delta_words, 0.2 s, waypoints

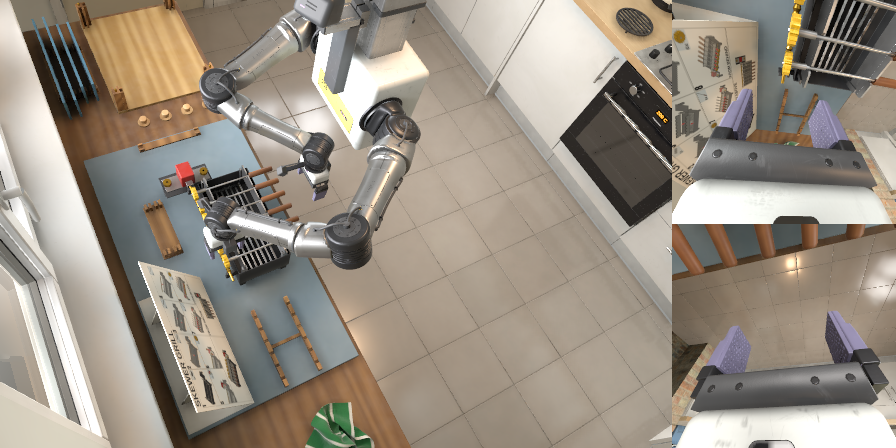R 147 1402 894, 0 100 0, -46 0 89, 94. L -89 1362 640, 0 100 0, 89 0 46, 71. Base. Camera 2454, 14 87 47, 99 -16 0

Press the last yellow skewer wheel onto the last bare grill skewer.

R right 0 L up 4 near 1 tipright 1 open 23 B500500500
